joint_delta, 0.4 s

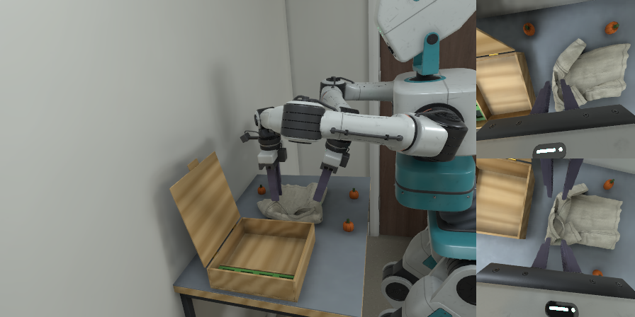R joints 97 -10 -92 101 -103 93 107, 353 116 101, 35 -1 -94, 6 -100 3, 27. L joints 109 31 -111 94 -73 77 61, 484 137 102, 0 -4 -100, 5 -100 4, 26. Torso joints 308. Base. Camera 120 1075 609, 43 -83 -34, -90 -41 -14

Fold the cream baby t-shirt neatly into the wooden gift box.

R499517503514504500499500 L500497499498499502501500 B500500500
